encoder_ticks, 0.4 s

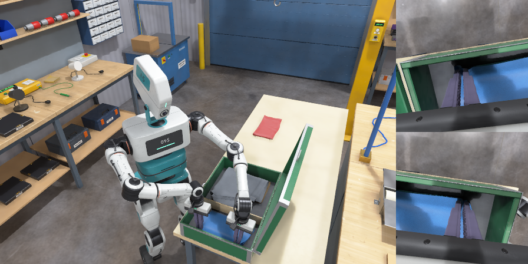R joints 89 5 -110 89 -95 70 142, 434 24 48, 9 -1 -100, -83 -55 -7, 6. L joints 83 13 -101 45 -81 75 -26, 606 137 49, -3 -9 -100, -83 -55 7, 7. Torso joints 394. Base. Camera 1300 -420 1319, -73 39 -57, 49 87 -4
3065,2110,797,3060,961,2843,3667,6,2989,2201,902,2555,1128,2901,1747,7,394,0,0,2048

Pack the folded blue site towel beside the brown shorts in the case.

3053,2119,794,3055,959,2830,3656,6,2977,2170,900,2503,1128,2908,1722,5,394,0,0,2048
